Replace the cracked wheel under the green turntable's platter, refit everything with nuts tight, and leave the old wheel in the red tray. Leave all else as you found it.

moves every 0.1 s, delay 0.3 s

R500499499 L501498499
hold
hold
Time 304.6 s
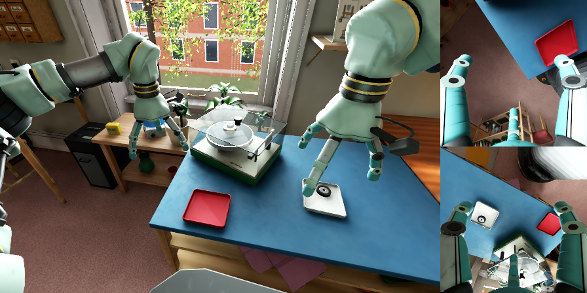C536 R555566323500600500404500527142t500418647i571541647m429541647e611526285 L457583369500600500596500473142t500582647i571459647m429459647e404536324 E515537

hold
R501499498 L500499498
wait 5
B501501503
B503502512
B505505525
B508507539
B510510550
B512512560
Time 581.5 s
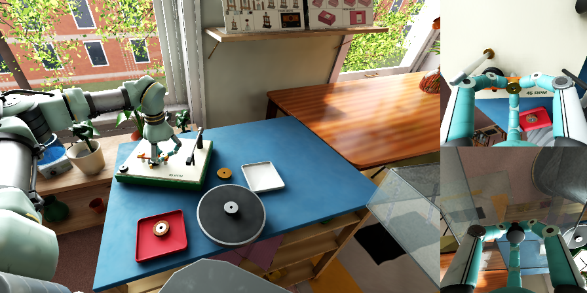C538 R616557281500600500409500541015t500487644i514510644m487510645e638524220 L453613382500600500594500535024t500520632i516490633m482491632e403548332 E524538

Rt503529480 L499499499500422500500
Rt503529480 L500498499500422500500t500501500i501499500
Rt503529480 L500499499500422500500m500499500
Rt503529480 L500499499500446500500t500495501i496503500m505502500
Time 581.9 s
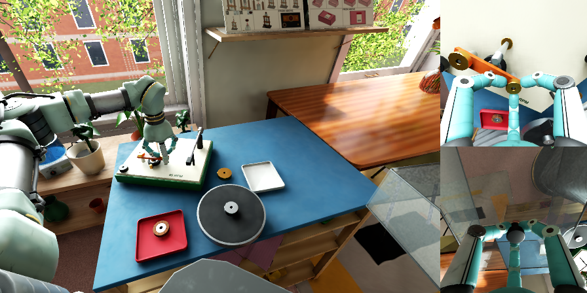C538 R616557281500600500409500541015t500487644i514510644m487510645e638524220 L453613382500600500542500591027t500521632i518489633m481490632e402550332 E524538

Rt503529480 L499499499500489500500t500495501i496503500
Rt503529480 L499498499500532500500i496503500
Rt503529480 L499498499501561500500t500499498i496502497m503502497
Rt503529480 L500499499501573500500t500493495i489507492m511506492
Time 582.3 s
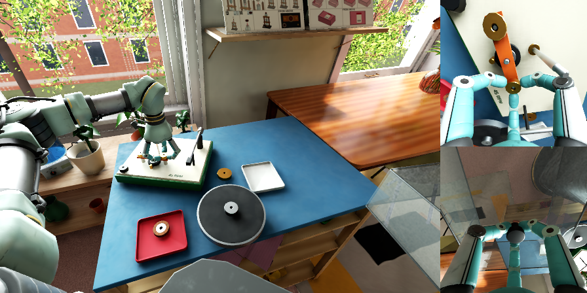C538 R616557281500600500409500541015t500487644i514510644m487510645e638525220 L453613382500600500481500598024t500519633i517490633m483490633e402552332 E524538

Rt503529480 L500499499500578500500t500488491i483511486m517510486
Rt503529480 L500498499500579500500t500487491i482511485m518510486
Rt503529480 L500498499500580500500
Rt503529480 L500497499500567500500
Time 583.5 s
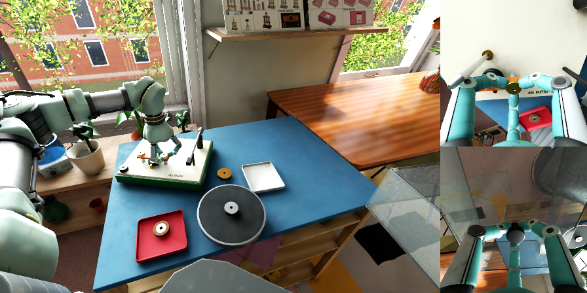C538 R616557281500600500409500541015t500487644i514510644m487510645e638525220 L453614382500600500596500528020t500517632i515491632m484491632e403548332 E524538

Rt503529480 L500497499500499500500t500500501i499500500m501500500
Rt503529480 L500498499500486500500t500502500i501499500m499499500
Rt503529480 L499498499500464500500t500503500i502499500m498499500e502500501
Rt503529480 L499499499500444500500t500503499i502499499m498499499
Rt503529480 L499499499500430500500
Rt503529480 L499499498500425500500
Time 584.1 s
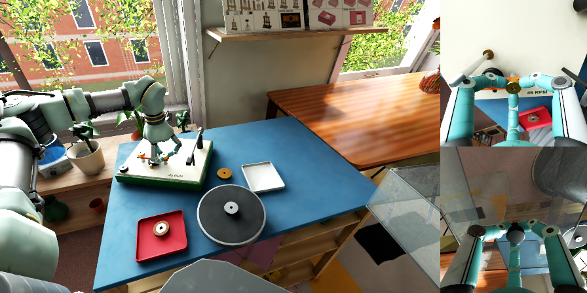C538 R616557281500600500409500541015t500487644i514510644m487510645e638525220 L453613382500600500594500534024t500519633i516489633m483490633e403548332 E524538

Rt503529480 L499499498500422500500t500501500i502500500
Rt503529480 L499499499500422500500
Rt503529480 L500499499500421500500
Rt503529480 L500499499500446500500t500495501i496502501m503502501
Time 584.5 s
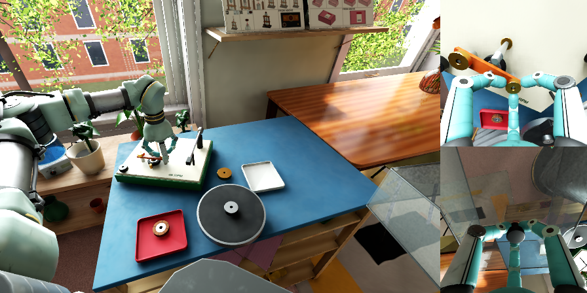C538 R616557281500600500409500541015t500487644i514510644m487510645e638524220 L453613382500600500551500586027t500522632i518489632m481489632e402549332 E524538

Rt503529480 L500499499500490500500
Rt503529480 L499499499500533500500i496503500m504502500
Rt503529480 L499498499500561500500t500501500i500500499m505503500
Rt503529480 L500499499500573500500t500496497i493505495m507504496
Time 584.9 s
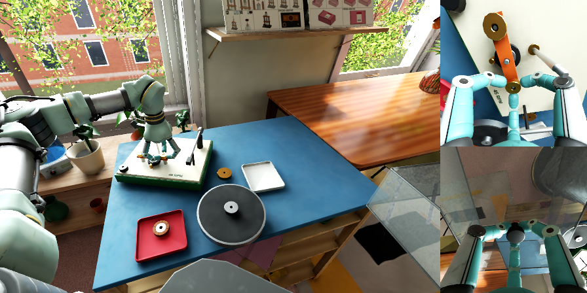C538 R616557281500600500409500541015t500487644i514510644m487510645e638524220 L453613382500600500481500598025t500519633i518490633m482490633e402551332 E524538

Rt503529480 L500499499500577500500t500490493i486509489m514507490
Rt503529480 L499499499501579500500t500485490i481512485m519510484
Rt503529480 L499498499501579500500t500490493i486509490m514507489
Rt503529480 L499498499500567500500t500491494i488508491m513506490
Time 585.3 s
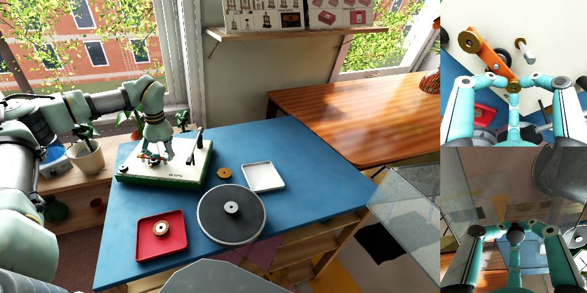C538 R616557281500600500409500541015t500487644i514510644m487510645e638524220 L453613382500600500537500593021t500518632i516490632m484492633e402550332 E524538

Rt503529480 L500498499500546500500t500490494i487509491m515506490
Rt503529480 Lt500488493i487511490m518506488
Rt503529480 Lt500487492i486514488m520505486
Rt503529480 L499498499t500487491i486516487m522505485
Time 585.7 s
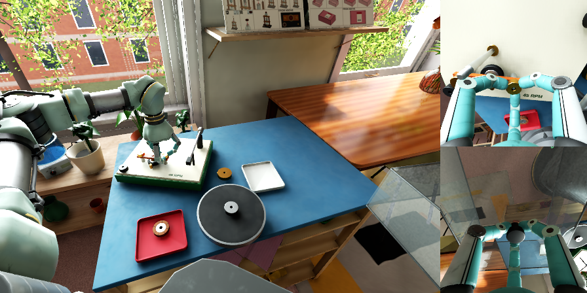C538 R616557281500600500409500541015t500487644i514510644m487510645e638524220 L453613382500600500591500541020t500518632i514489632m482494632e402548332 E524538

Rt503529480 Lm522504485
Rt503529480
Rt503529480
Rt503529480 L499498499500500500500t500493496i492508494m512503493
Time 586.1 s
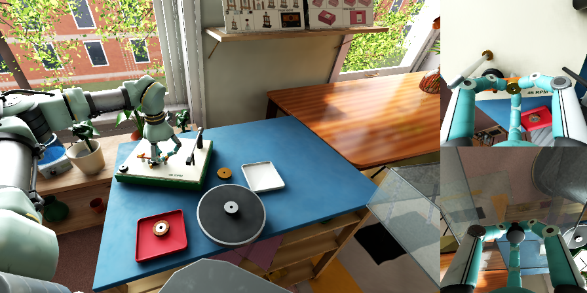C538 R616557281500600500409500541015t500487644i514510644m487510645e638524220 L453613382500600500596500528020t500517632i513488632m482495632e403548332 E524538

Rt503529480 L499498499500499500500t500501500i499500500m501500500
Rt503529480 L499498499500486500500t500502500i501499500m499499500e503499502
Rt503529480 L499498499500465500500t500503500i503499500m497498500
Rt503529480 L499499499500444500500t500503500i503499500m497498500
Rt503529480 L500499498500431500500
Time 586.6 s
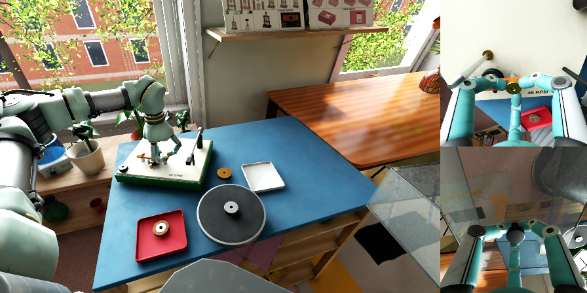C538 R616557281500600500409500541015t500487644i514510644m487510645e638524220 L453613382500600500596500529022t500519632i513487632m482495633e403548332 E524538

Rt503529480 L499499498500425500500
Rt503529480 L500498499500422500500i502501500m500498500
Rt503529480 L500498499500421500500i503502500m501497500
Rt503529480 L500499499500421500500m502497500
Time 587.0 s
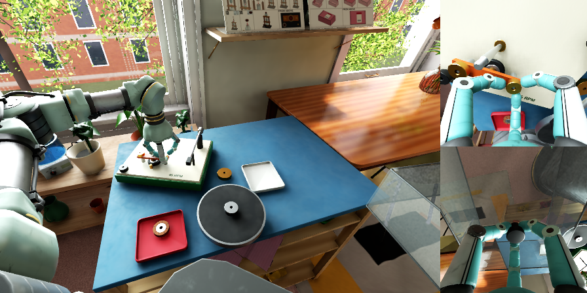C538 R616557281500600500409500541015t500487644i514510644m487510645e638524220 L453613382500600500567500574028t500522632i516486633m479493633e403549332 E524538

Rt503529480 L499499499500443500500t500495500i497505500m506500500
Rt503529480 L499499499500483500500i496504500e502499501
Rt503529480 L499498499501522500500t500495500i496503500m505502500
Rt503529480 L500499499501547500500t500499499i497502498m504502498
